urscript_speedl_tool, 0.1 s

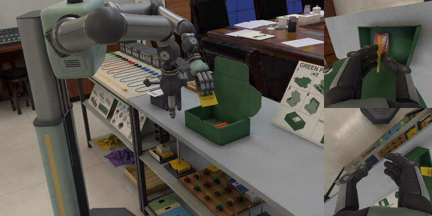R 4 525 1241, 1 98 18, 5 -18 98, 28, tips 0 -24 145, 23 23 146, 0 22 147, -23 22 146. L 152 572 1528, 22 80 -56, -37 60 71, 2, tips 0 12 145, 23 -7 147, 0 -7 146, -23 -6 147. Base. Camera 738, -3 38 92, 100 7 0

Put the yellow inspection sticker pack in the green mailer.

speedl(in_tool([0.000, -0.005, 0.000, 0.00, 0.00, 0.00]), a=5) # right
rq_move(199) # right
set_thumb([0.000, 0.000, 0.000]) # right
set_index([0.000, 0.000, 0.000]) # right
set_middle([0.000, 0.000, 0.000]) # right
set_ring([0.000, 0.000, 0.000]) # right
speedl(in_tool([-0.023, -0.094, 0.175, 0.40, -0.15, -0.26]), a=5) # left
rq_move(255) # left
set_thumb([0.000, 0.000, 0.000]) # left
set_index([0.000, 0.000, 0.000]) # left
set_middle([0.000, 0.000, 0.000]) # left
set_ring([0.000, 0.000, 0.000]) # left
set_base([0.000, 0.000, 0.00])
